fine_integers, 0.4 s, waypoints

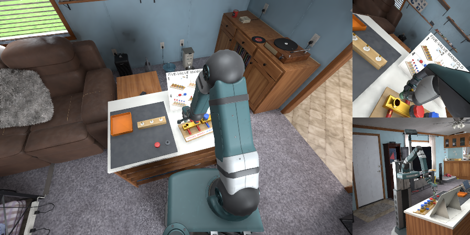R 529 111 962, 0 0 -100, 98 20 0, 3, tips 16 38 124, 23 53 125, 6 58 125. Base. Head 0 56. Camera 11 172 1744, 56 0 -83, 0 -100 0
52853,11117,96209,19856,24313,68,299,1558,3763,12405,2348,5286,12541,621,5838,12523,0,0,0,-7,9798

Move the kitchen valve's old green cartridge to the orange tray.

52778,20657,96511,17525,26092,-3,0,1645,4836,12044,2224,4813,12363,628,5225,12271,4,0,-3,-37,9798
